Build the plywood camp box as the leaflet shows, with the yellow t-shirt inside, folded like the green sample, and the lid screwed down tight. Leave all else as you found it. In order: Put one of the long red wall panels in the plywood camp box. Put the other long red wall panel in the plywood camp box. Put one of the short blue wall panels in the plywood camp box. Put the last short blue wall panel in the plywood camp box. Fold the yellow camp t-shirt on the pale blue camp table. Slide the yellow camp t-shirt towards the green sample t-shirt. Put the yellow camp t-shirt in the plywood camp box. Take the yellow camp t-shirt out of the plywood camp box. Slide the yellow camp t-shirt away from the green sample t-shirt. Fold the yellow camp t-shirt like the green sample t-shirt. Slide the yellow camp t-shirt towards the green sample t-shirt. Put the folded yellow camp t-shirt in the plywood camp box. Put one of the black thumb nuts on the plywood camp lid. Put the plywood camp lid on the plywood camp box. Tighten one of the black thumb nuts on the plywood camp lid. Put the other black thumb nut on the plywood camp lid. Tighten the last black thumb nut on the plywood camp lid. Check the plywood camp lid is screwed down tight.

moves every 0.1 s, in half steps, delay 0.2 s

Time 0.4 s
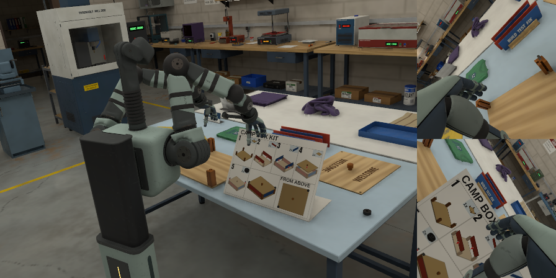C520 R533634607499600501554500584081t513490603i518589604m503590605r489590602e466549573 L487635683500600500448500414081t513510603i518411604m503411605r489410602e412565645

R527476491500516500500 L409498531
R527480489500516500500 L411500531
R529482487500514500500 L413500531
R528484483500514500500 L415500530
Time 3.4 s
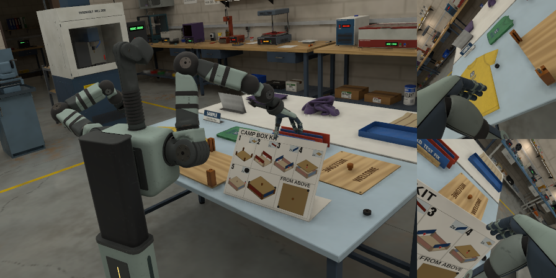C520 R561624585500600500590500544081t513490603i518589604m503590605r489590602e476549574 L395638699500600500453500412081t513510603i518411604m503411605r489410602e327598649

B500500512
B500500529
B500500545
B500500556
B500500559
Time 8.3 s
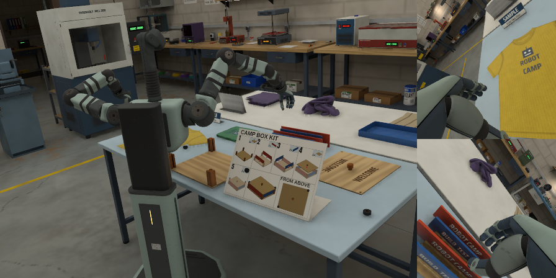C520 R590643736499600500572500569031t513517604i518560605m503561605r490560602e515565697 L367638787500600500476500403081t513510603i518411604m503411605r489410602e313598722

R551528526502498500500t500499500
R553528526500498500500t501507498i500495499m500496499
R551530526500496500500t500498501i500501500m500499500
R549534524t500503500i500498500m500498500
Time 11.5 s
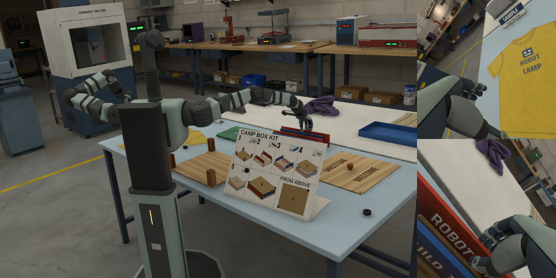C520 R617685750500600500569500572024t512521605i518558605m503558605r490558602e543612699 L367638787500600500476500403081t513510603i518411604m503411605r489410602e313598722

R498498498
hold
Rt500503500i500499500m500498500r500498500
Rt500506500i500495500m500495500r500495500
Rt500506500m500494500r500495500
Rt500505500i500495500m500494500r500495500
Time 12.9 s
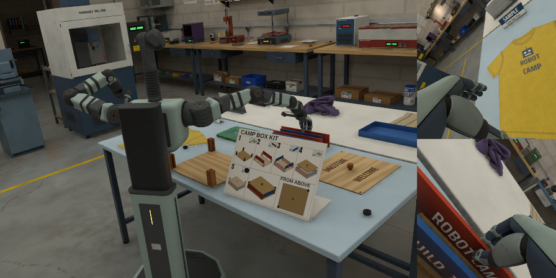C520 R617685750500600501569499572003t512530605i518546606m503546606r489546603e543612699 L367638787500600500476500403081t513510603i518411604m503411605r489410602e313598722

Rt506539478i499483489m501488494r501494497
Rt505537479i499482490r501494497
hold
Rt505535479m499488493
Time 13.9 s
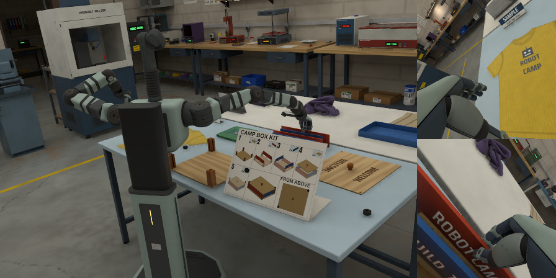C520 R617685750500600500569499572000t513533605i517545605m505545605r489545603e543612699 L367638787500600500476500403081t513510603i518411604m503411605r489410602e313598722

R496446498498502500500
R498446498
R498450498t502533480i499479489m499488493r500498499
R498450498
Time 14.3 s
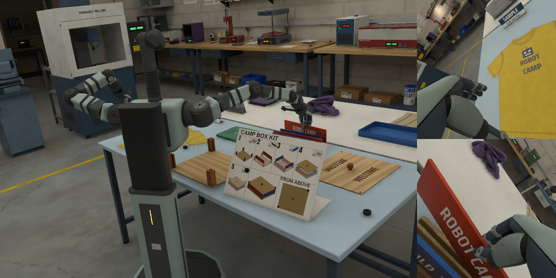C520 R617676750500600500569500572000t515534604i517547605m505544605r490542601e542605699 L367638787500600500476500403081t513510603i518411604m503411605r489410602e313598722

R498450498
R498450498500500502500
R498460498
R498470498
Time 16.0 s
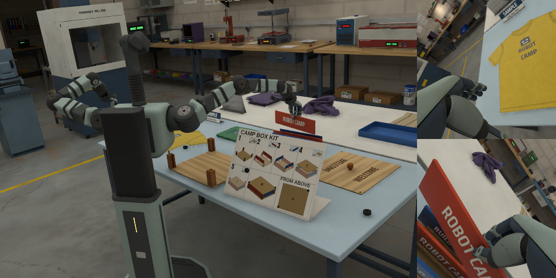C520 R597658735500600500570500572000t515533604i518547605m504544605r489541601e522595682 L347637771500600500476500403081t513510603i518411604m503411605r489410602e294599706

B483512500
hold
hold
hold
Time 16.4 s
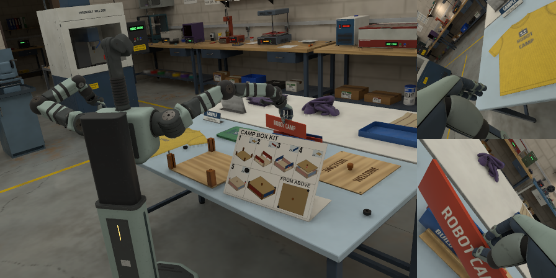C520 R585658724500600500570500572000t514533604i518547605m504544605r489541601e509597672 L335638761500600500476500403081t513510603i518411604m503411605r489410602e282598696

hold
Rt499533481r501499500
hold
hold
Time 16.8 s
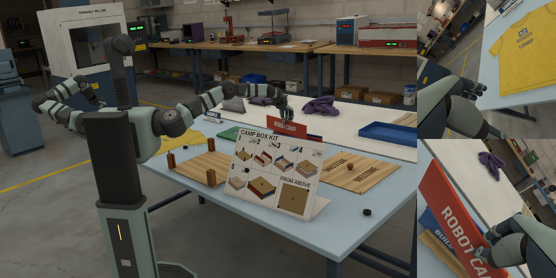C520 R586660726499600499570501572000t514533604i518547605m504544605r489541601e510597672 L336638763499600499476499403081t513510603i518411604m503411605r489410602e282598697

hold
hold
hold
R481496496
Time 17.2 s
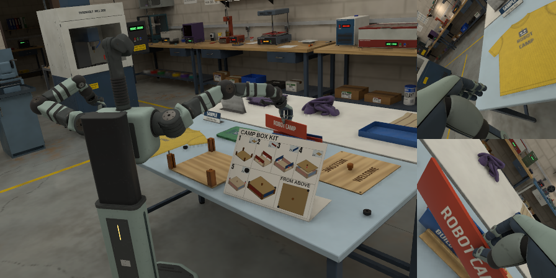C520 R585659725500600500570500572000t514533604i518547605m504544605r490542602e509596672 L335638762500600500476500403081t513510603i518411604m503411605r489410602e282598696

R461494495500498500500
R441492495502496498500
R427494493502494498500
R420494491
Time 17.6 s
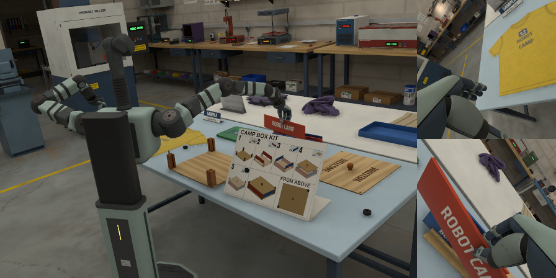C520 R582659725499600500569500572000t514533604i518546605m504544605r490542602e506592673 L336638762499600500476500403081t513510603i518411604m503411605r489410602e282598696

R422494489500496500500m501486492
R422496489500494500500
R420496489500494500500
R422496489500496500500
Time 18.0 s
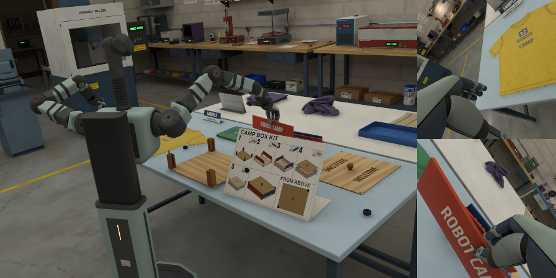C520 R566658724501600501567499574000t514533604i518547605m503544605r490542602e495578677 L335638762500600500476500403081t513510603i518411604m503411605r489410602e282598696

R422494491502496500500
R422494491502494500500t499533481m502488492
R422496491500494500500
R422496491500494500500
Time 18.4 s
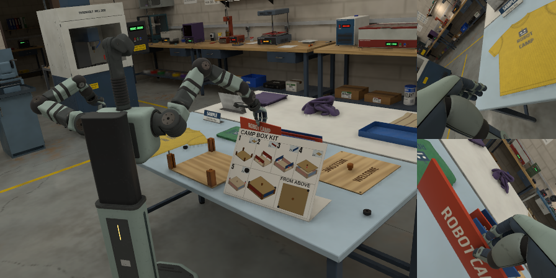C520 R549657722501600502564497577000t513533604i518546605m502543605r490542602e483569678 L335638762500600500476500403081t513510603i518411604m503411605r489410602e282598696

R422496491m500486492e444478507
R422496491502496500500e442482505
R424494491502494500500
R424494491502494500500
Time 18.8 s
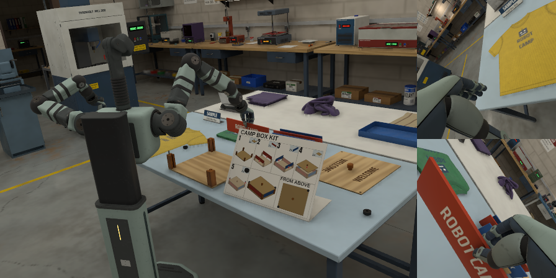C520 R532657721502600503561497579000t514533604i518546605m505544605r490542602e471563679 L335638762500600500476500403081t513510603i518411604m503411605r489410602e282598696

R426496491
R441496491500496500500
R459498493
R479498496
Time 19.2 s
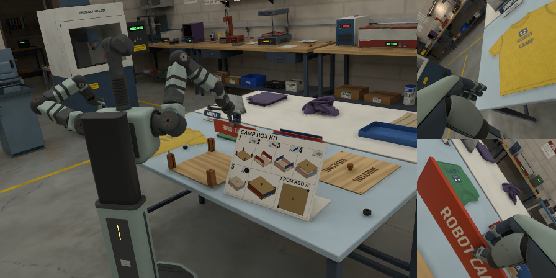C520 R516656719502600505559495581000t513533604i518546605m504544605r490542602e459559678 L335638762500600500476500403081t513510603i518411604m503411605r489410602e282598696

hold
R502500498t498532482m500485491
hold
hold
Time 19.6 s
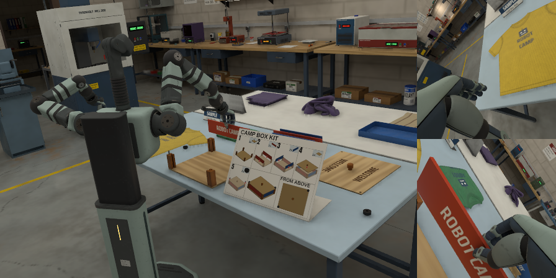C520 R510655719502600505557495582000t513533604i518546605m504544605r490542602e454558677 L335638762500600500476500403081t513510603i518411604m503411605r489410602e282598696

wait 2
R502498496
R503500496
R503500496
hold
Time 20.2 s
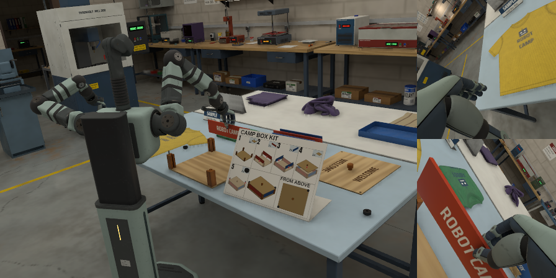C520 R510655719502600505557495582000t513533604i518546605m504544605r490542602e454558677 L335638762500600500476500403081t513510603i518411604m503411605r489410602e282598696

hold
R502500498
R502504498500502500500
R502508498500504498500
R502512496500504498500
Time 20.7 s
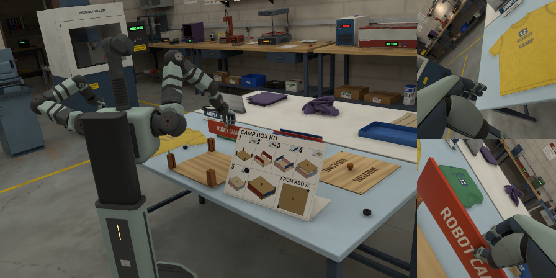C520 R510656719502600505557495582000t513533604i518546605m504544605r490542602e455558677 L335638762500600500476500403081t513510603i518411604m503411605r489410602e282598696

R502514496498504500500
R502514498498504500500
R502518498
R502522498
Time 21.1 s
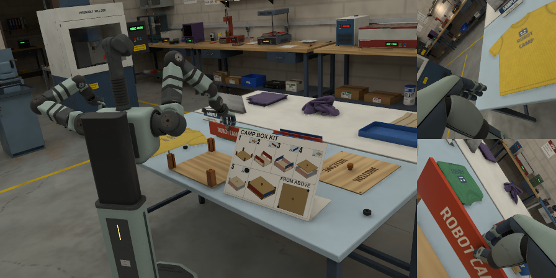C520 R511658719503600504560495580000t513533604i518546605m504544605r490542602e454559679 L335638762500600500476500403081t513510603i518411604m503411605r489410602e282598696

R502518498
R502512498
hold
hold
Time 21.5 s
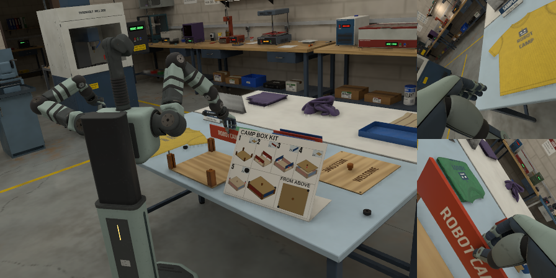C520 R511662719503600503561496579000t513533604i518546605m504544605r490542602e456562682 L335638762500600500476500403081t513510603i518411604m503411605r489410602e282598696

hold
R502502496
R502506496502502500500
R500508496
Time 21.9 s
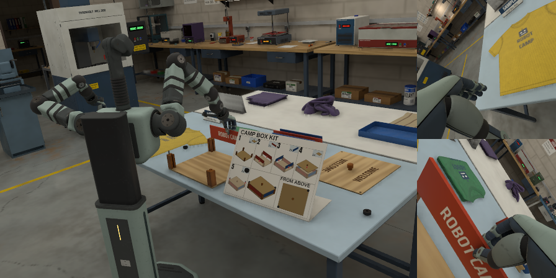C520 R511663719503600503561496579000t513533604i518546605m504544605r490542602e456562683 L335638762500600500476500403081t513510603i518411604m503411605r489410602e282598696

R500508498
R502506498
R502506498
R502506496
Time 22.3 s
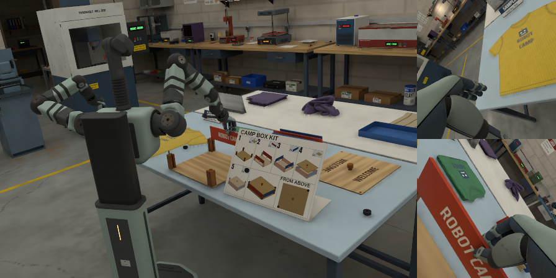C520 R511665719503600504561495579000t513533604i518546605m504544605r490542602e457563684 L335638762500600500476500403081t513510603i518411604m503411605r489410602e282598696

R500506498
R500508498
R500508498
R502506498t497532482m501485490r500499500
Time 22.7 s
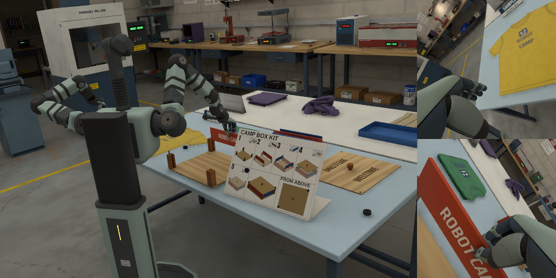C520 R511667718503600504561495579000t513533604i518546605m504544605r490542602e458564684 L335638762500600500476500403081t513510603i518411604m503411605r489410602e282598696

R502506496
hold
hold
hold
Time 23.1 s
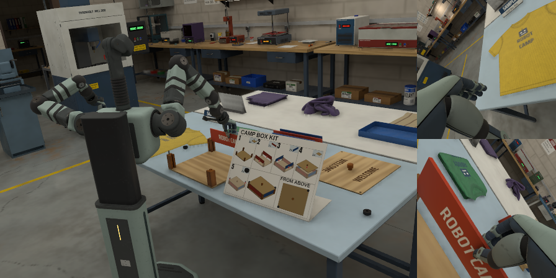C520 R511669718503600504561495579000t513533604i518546605m503544605r490543602e458565685 L335638762500600500476500403081t513510603i518411604m503411605r489410602e282598696

R500502498
R500508500
R502514500
R502516498
R502518496
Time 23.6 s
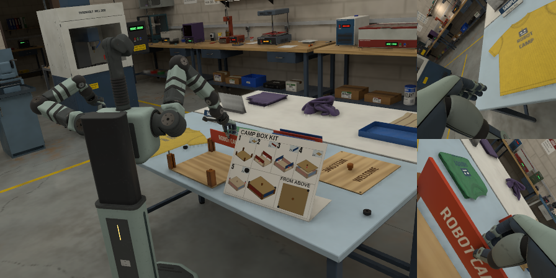C520 R511669718503600504561495579000t513533604i518546605m503544605r490543602e459566686 L335638762500600500476500403081t513510603i518411604m503411605r489410602e282598696

R500518498r500498499
R500518498
R500516498
R502516498
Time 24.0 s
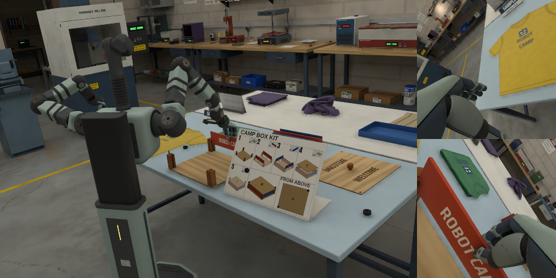C520 R511673719503600504561495579000t513533604i518546605m503544605r490543602e461568688 L335638762500600500476500403081t513510603i518411604m503411605r489410602e282598696

R502518498
R500518498498500502500
R500518498
R500518498
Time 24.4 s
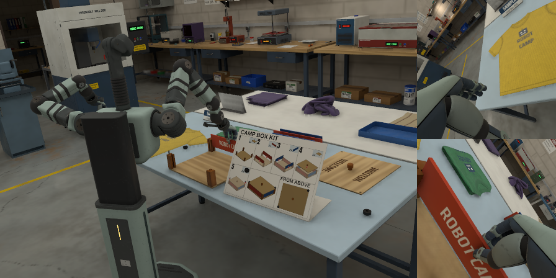C520 R511677719503600504561495579000t513533604i518546605m503544605r490542602e462571690 L335638762500600500476500403081t513510603i518411604m503411605r489410602e282598696

R500518498
R500518496
R500516496
R500514498
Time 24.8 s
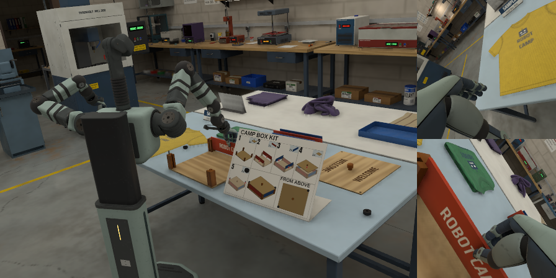C520 R511682719502600503561496579000t513533604i518546605m503544605r490542602e464574692 L335638762500600500476500403081t513510603i518411604m503411605r489410602e282599696

R500510498
hold
hold
hold
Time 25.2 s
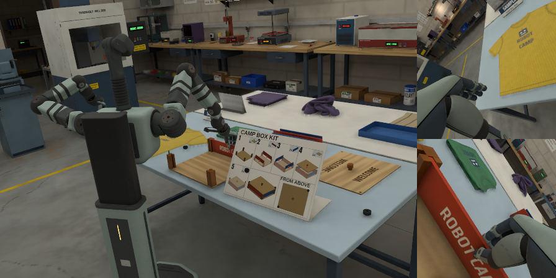C520 R511684719503600503562496579000t513533604i518546605m503544605r490542602e465576694 L335638762500600500476500403081t513510603i518411604m503411605r489410602e282599696

R500506496
R500508496
R500510496e497512510
hold
R500514496
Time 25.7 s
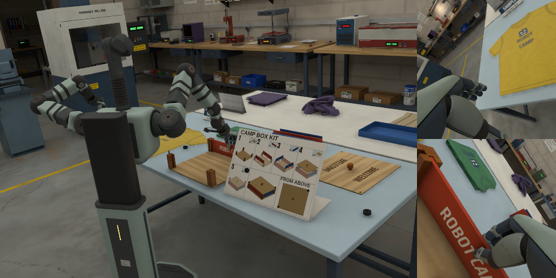C520 R511685719503600503562496579000t513533604i518546605m503544605r490542602e465576694 L335638762500600500476500403081t513510603i518411604m503411605r489410602e282598696

hold
R500514496
hold
hold
R500510496t498517493i499489496m501492496r500499500
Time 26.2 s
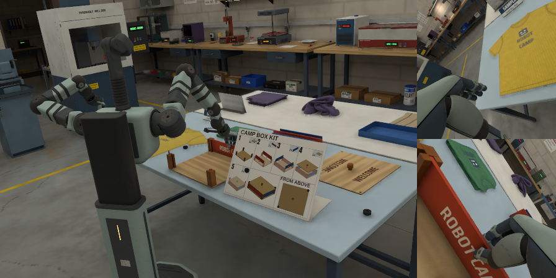C520 R511685719503600503562495579000t512532605i517546605m503543604r490542602e465577695 L335638762500600500476500403081t513510603i518411604m503411605r489410602e282598696

R500506496t501500500i500500501m500499500r500501500
R500502496t500499500i500501500m500501500
R500500496r500501500
R500496496t500500499i500500499m500500499r500501500
Rt500500499i500501499m500501499r500502500
Rt500495499i500504499m500505499r500505500
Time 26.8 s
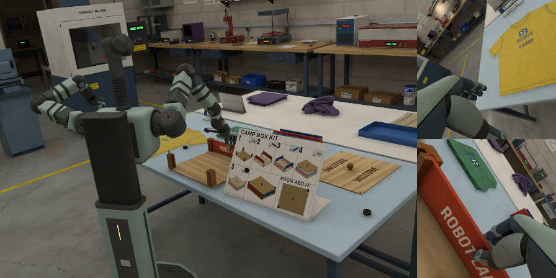C520 R511685719502600503562496579004t513530605i517548606m504545605r490543602e465577695 L335638762500600500476500403081t513510603i518411604m503411605r489410602e282598696

Rt500492500i500509499m500510500r500510500
Rt500490501i500512500m500513501r500512500
Ri500508501m500509501r500508500
Rt500496500i500503501r500507500
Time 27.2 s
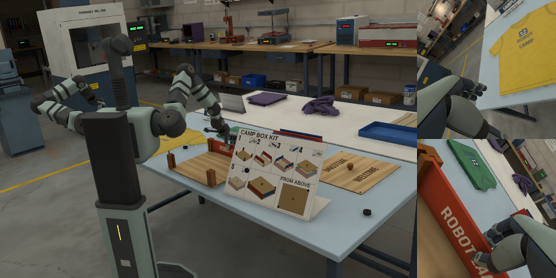C520 R511685719502600503561496579012t513526604i517552605m503550604r490548602e465577695 L335638762500600500476500403081t513510603i518411604m503411605r489410602e282598696

Ri500499500
R502498498
R502484498
R502468498
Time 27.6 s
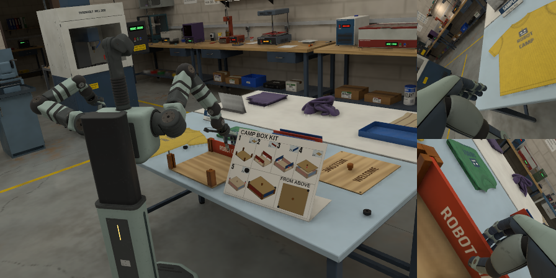C520 R511685719503600503561496579027t513520605i517559605m503559605r490558602e465577695 L335638762500600500476500403081t513510603i518411604m503411605r489410602e282598696

R502448498
R504436498
R514432496
R530438496500502500500
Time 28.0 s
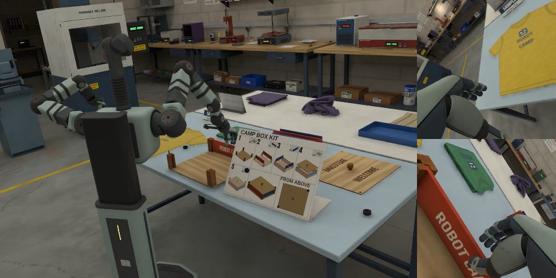C520 R511678719503600503561496579027t513520604i517559605m503559605r490559602e462572691 L335638762500600500476500403081t513510603i518411604m503411605r489410602e282598696

R548454496
R564470494498504502500
R572480493498506502500
R572484495
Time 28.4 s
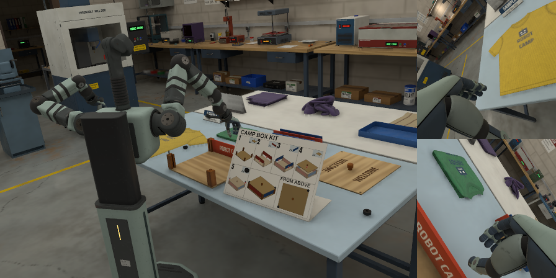C520 R516665719503600503562496578027t513520604i517559605m503559605r490559602e462564684 L335638762500600500476500403081t513510603i518411604m503411605r489410602e282598696

R570486496500504500500
R570486494498506500500
R570486494498506502500
R572484493500506502500
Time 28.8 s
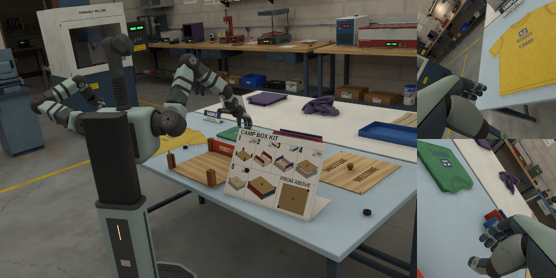C520 R532662718502600502565498576027t513520604i517559605m503559605r490559602e471565681 L335638762500600500476500403081t513510603i518411604m503411605r489410602e282598696

R572484493500504500500
R568486494500504500500
R554488496500504500500
R538490497500504500500
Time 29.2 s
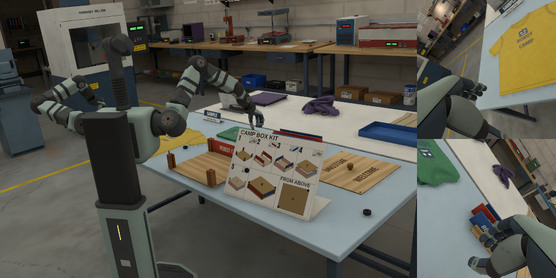C520 R547658717500600501568499574027t513520604i517559605m503559605r490559602e481567678 L335638762500600500476500403081t513510603i518411604m503411605r489410602e282598696

R520494498
hold
hold
hold
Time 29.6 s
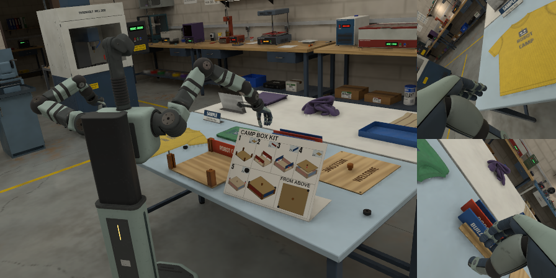C520 R556657716500600500569500572027t513520604i517559605m503559605r490559602e486570676 L336638762500600500476500403081t513510603i518411604m503411605r489410602e282598696

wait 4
Rt500499500i500502501
Rt500493501i501509502m500505501r500495498
Rt500482502i502518502m500515502r501482487
Rt500475500i502525499m501524501r501476473
Rt500477497m502525499r502480461
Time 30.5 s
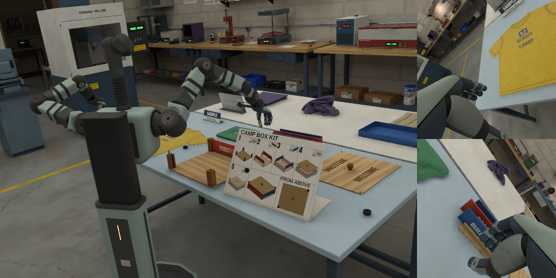C520 R556657716500600500569500572030t512518605i518562606m503560605r490558602e486570677 L335638762500600500476500403081t513510603i518411604m503411605r489410602e282598696

Ri501513497r501492467
hold
hold
Rr500500498
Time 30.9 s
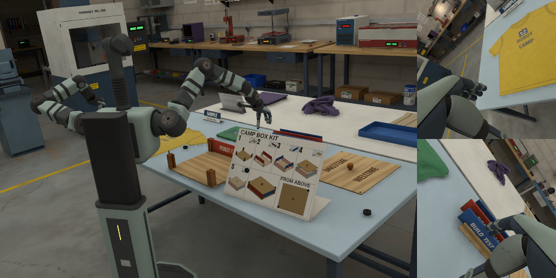C520 R556657716500600500569500572081t512492604i520586605m505587606r491533563e486570677 L335638762500600500476500403081t513510603i518411604m503411605r489410602e282598696

hold
B503498500
B513492500
B526484500
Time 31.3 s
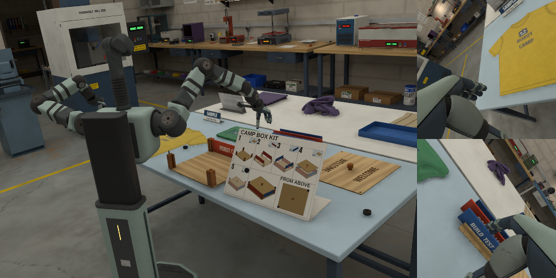C520 R556657716500600500569500572081t512489603i520589604m505589605r492534556e486570677 L335638762500600500476500403081t513510603i518411604m503411605r489410602e282598696

B537478500
R511510507 B543474500
B543474500
B537478500
